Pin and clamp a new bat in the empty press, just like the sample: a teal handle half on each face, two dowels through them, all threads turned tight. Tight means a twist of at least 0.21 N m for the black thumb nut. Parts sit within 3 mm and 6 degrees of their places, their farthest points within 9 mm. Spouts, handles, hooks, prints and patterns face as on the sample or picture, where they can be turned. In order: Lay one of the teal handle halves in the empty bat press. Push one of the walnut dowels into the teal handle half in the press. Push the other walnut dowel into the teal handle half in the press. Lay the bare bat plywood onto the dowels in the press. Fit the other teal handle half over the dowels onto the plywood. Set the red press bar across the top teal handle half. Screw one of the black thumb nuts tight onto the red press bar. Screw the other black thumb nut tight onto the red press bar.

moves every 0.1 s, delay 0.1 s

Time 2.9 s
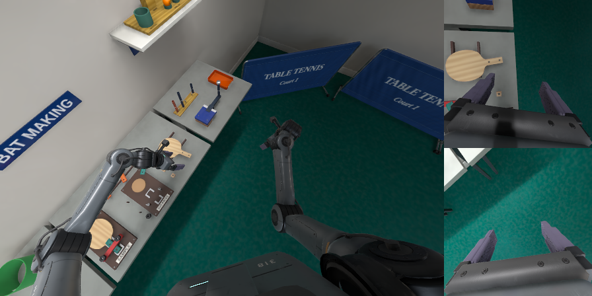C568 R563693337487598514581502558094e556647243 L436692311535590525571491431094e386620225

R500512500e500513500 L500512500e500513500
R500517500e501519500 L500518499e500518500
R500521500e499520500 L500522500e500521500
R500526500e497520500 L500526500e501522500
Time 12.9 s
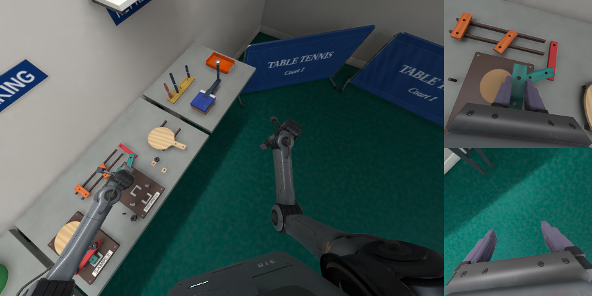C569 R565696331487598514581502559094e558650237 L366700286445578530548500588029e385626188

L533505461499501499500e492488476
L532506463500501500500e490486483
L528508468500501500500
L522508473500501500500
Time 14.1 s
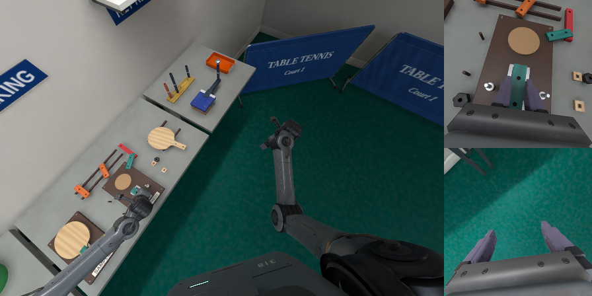C569 R565696331487598514581502559094e559650237 L387707261446578531550500587029e378616178

hold
hold
hold
L500501500
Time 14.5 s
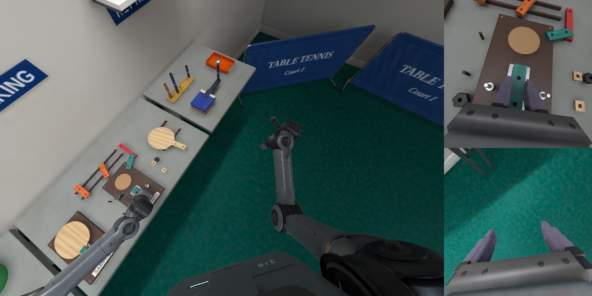C569 R565696331487598514581502559094e559650237 L387707261446578531550500587029e378616178

L500503500500501500500
L501506500
L501507500
L501508500
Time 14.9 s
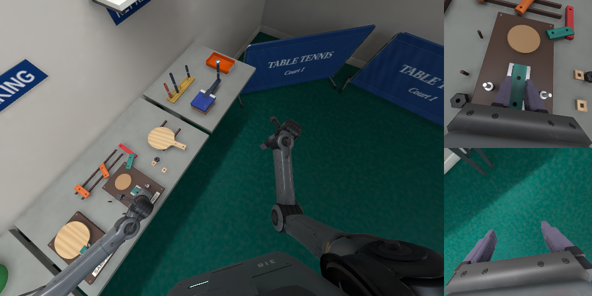C569 R565696331487598514581502559094e559650237 L387709261446578532551500586029e378617179

L500507500
L500505499
L500503499
hold
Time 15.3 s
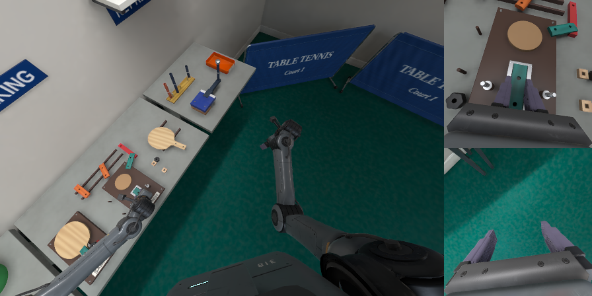C569 R565696331487598514581502559094e559650237 L387711261446578532551500586029e379618180

hold
hold
L500501500500500500512
hold
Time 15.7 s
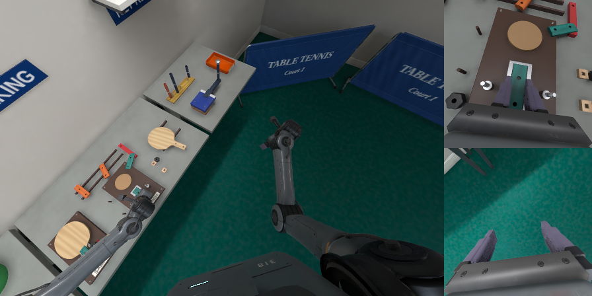C569 R565696331487598514581502559094e559650237 L387711261446578532551500586029e379618180

hold
hold
hold
hold
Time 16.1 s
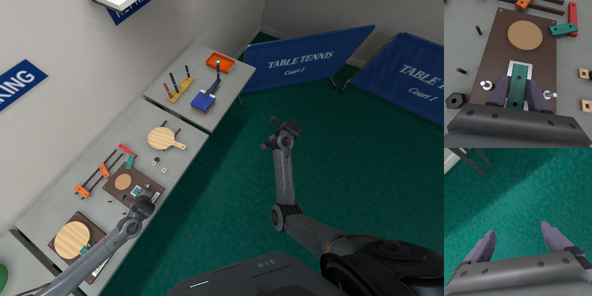C569 R565696331487598514581502559094e559650237 L387711261446578532551500586041e379618180

hold
hold
L501498500
L501496500
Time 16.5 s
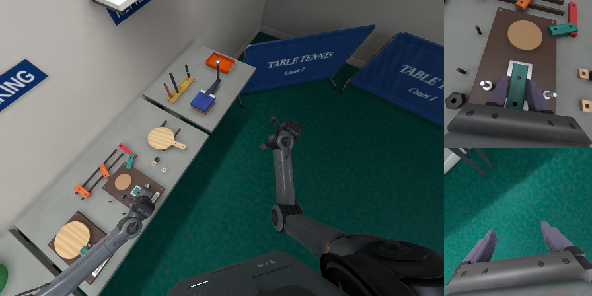C569 R565696331487598514581502559094e559650237 L387711261446578532551500586041e379618180

L500491500
L499485500
L499479500
L499476499500501500500
